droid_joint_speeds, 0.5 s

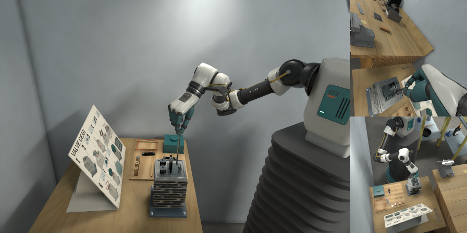R joints 13 48 133 46 -89 23, 442 -311 318, 8 1 -100, 98 18 8, 0, tips 16 39 124, 16 55 125, 7 45 63, -10 43 56, -22 42 51. Torso joints 401. Base. Camera 855 230 698, -52 -73 -43, -83 55 8

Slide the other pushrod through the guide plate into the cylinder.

[-0.03, 0.01, 0.02, 0.00, 0.01, 0.02, 1.00, 0.000, 0.000, 0.000, 0.000, 0.000, 0.000, 0.000, 0.000, 0.000, 0.000, 0.000, 0.000, 0.000, 0.000, 0.000, 0.000, 0.000, 0.000, 0.000]
